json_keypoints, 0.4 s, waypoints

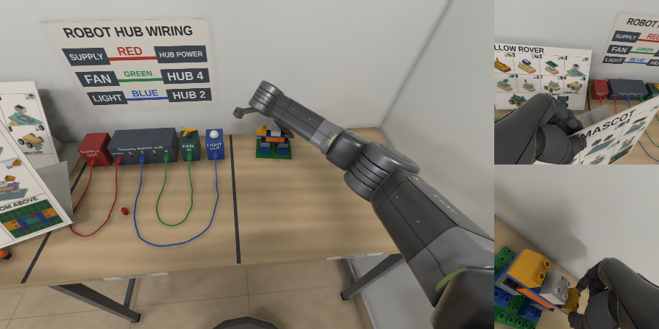R 659 -248 91, -12 -43 -89, 93 -36 5, 12, tips 8 29 123, 15 69 125, 6 45 63, -10 43 56, -22 42 51. L 437 580 352, -12 -64 -76, -94 -17 29, 0, tips 15 -40 124, 21 -52 125, 3 -51 124, -13 -49 121, -28 -50 110. Base. Head -9 45. Camera 95 -9 573, 66 -11 -74, -16 -99 1
{"right": {"points": [674.2, -196.5, 198.5, 644.3, -242.3, 90.4, 674.4, -254.0, 91.9], "thumb": [8.4, 29.3, 122.8], "index": [14.5, 68.7, 124.9], "middle": [6.4, 44.6, 62.7], "ring": [-10.2, 43.1, 55.9], "little": [-22.0, 41.6, 51.0]}, "left": {"points": [451.8, 656.6, 442.8, 427.7, 578.0, 354.8, 446.6, 581.3, 349.0], "thumb": [15.3, -40.2, 123.9], "index": [21.1, -52.3, 125.3], "middle": [3.0, -50.8, 124.4], "ring": [-13.1, -49.0, 121.2], "little": [-27.9, -49.8, 109.5]}, "base": [0.0, 0.0, 0.000], "head": [-0.158, 0.784]}

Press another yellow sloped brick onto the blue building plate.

{"right": {"points": [675.4, -196.9, 196.5, 642.7, -241.6, 88.6, 676.0, -254.7, 89.8], "thumb": [8.1, 26.9, 122.0], "index": [14.4, 72.0, 125.0], "middle": [6.4, 44.8, 63.5], "ring": [-10.3, 43.2, 55.6], "little": [-21.6, 41.6, 51.1]}, "left": {"points": [453.0, 656.8, 443.0, 428.1, 578.2, 355.2, 447.0, 581.3, 349.4], "thumb": [19.3, -78.3, 101.9], "index": [18.7, -27.8, 111.6], "middle": [4.6, -41.5, 118.9], "ring": [-11.3, -44.4, 119.0], "little": [-27.9, -50.4, 109.6]}, "base": [0.1, 0.1, 0.000], "head": [-0.157, 0.783]}
